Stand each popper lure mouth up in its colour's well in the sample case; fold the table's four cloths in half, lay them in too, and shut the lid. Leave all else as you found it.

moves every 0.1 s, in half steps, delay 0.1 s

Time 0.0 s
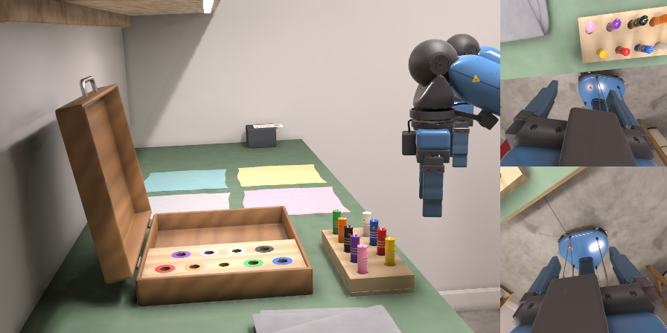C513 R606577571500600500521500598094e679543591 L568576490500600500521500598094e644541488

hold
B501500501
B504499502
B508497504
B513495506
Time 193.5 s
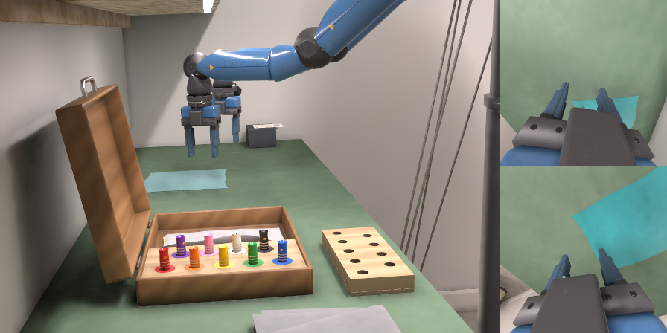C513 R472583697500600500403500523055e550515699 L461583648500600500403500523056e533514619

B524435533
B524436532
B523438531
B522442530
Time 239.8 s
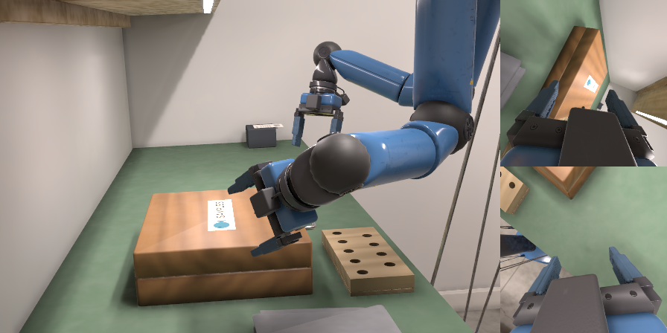C513 R533576623480594473419500559094e611541598 L492574473448551568468414540092e573544496

hold
hold
hold
hold
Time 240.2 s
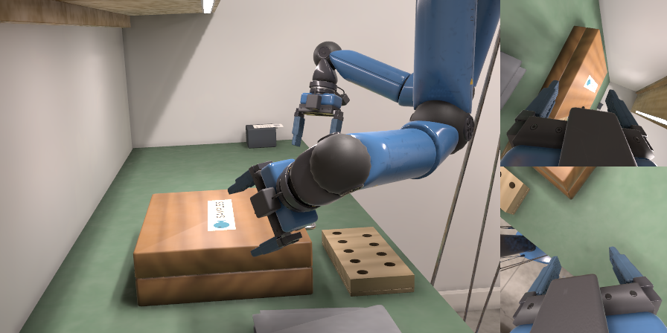C513 R533576623480594473419500559094e611541598 L492574473448551568468414540092e573544496

hold
hold
hold
hold
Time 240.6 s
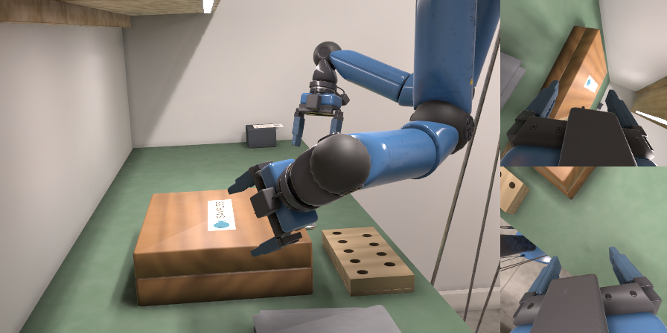C513 R533576623480594473419500559094e611541598 L492574473448551568468414540092e573544496

done
